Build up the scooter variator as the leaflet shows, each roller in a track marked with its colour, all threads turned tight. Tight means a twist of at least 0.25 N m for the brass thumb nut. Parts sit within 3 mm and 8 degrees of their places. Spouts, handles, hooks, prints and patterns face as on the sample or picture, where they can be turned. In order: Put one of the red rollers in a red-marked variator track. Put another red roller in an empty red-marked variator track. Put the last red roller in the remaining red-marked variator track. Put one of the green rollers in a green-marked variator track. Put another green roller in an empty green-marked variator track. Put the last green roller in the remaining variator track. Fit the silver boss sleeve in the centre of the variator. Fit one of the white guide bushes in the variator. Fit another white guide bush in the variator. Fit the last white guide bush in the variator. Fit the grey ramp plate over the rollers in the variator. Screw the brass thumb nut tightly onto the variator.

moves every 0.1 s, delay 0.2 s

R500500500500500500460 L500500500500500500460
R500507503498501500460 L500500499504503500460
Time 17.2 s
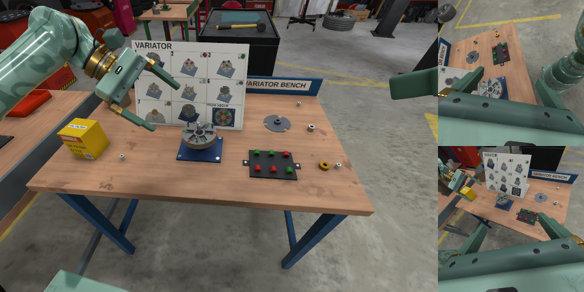C546 R556525296463561571588498548110e632537252 L473569340573568498462539416110e388560292

R500518509496502499460 L501500499511509501460
R500532516492503497460 L501500498518515502460
R500544521489505496466 L502500498524520502462
R500551524486507496500 L502500498527524503500
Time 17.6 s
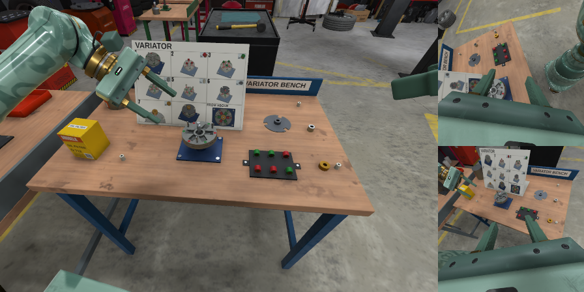C546 R556532299466566568589499545030e632540253 L473569340572569499452549428035e388560292

R500554525485508495500 L502500498528525503500
R501553525486508495500 L502500498527525503500
R501552524487507495500 L501500498527525504500
R500544521490506496500 L501499498528526504500e508510504
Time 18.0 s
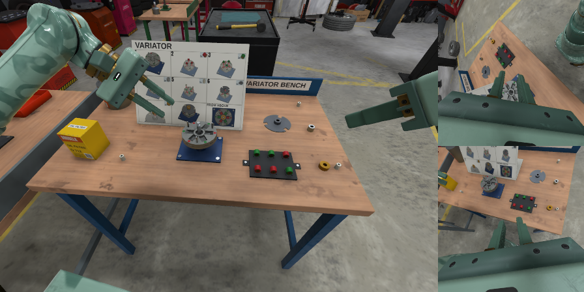C546 R556554310478580556593501536024e628545258 L474569339570572502431567472027e390563293

R500533516493504497500 L502500498527526504500
R500520510 L502501498526526505500
L502500497526526505500
L502500497526527505500
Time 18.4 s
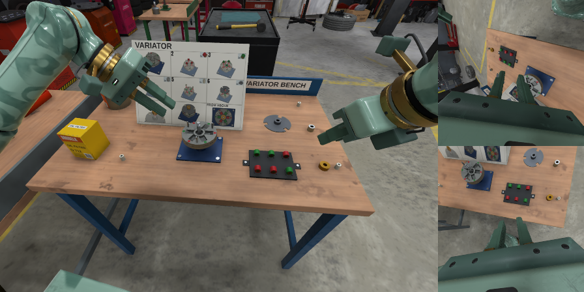C546 R555569317485587547595500531024e625549262 L474569339566575505427563526027e393567294

R500499499500501500500 L501500498526527506500
L501500499526527506500e510510504
L501500498525527506500
L502500498524527506500
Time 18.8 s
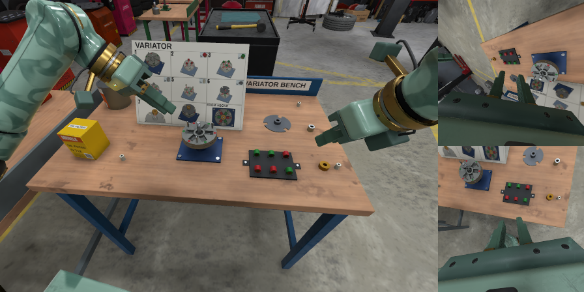C546 R555570317485587547595500530024e625550263 L475569338563577509442539572027e396570296

L502500498525528507500
L502500498525528507500e512508505
L501500498524528507500
L501500498523528508500
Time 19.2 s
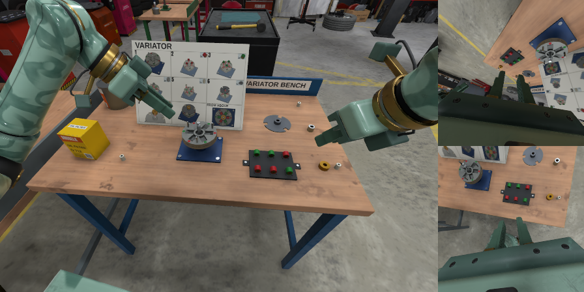C546 R555570317485587547595500530024e625550263 L475569337560579512475504597027e400574298

L501500498523528508500e512507505
L501500498523528509500
L502500498523528509500
L501499499522529509500e512506504
